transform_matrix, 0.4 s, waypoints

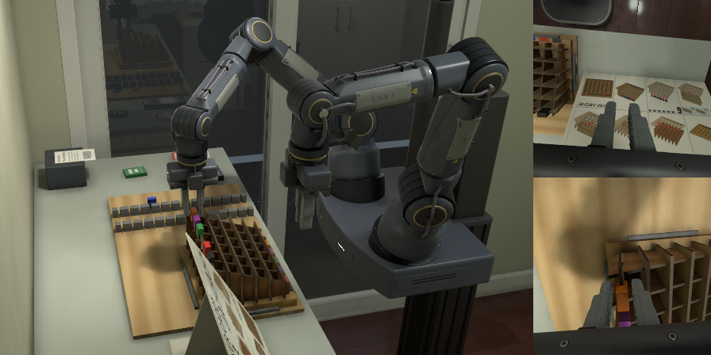R 514 -65 151, 0 -1 -100, -100 0 0, 22. L 389 332 345, 0 0 -100, 1 100 0, 14. Base. Camera 780 1313 987, -27 -84 -47, -96 29 4
right matrix: 0.000 -1.000 -0.002 0.514 -1.000 0.000 -0.005 -0.065 0.005 0.002 -1.000 0.151; gripper: 0.022
left matrix: -1.000 0.006 -0.002 0.389 0.006 1.000 0.002 0.332 0.002 0.002 -1.000 0.345; gripper: 0.014
base: 0.000 0.000 0.000

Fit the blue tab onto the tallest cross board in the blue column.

right matrix: -0.006 -1.000 -0.003 0.514 -1.000 0.006 0.004 -0.065 -0.004 0.003 -1.000 0.175
left matrix: -1.000 0.006 0.008 0.389 0.006 1.000 0.000 0.332 -0.008 0.000 -1.000 0.345
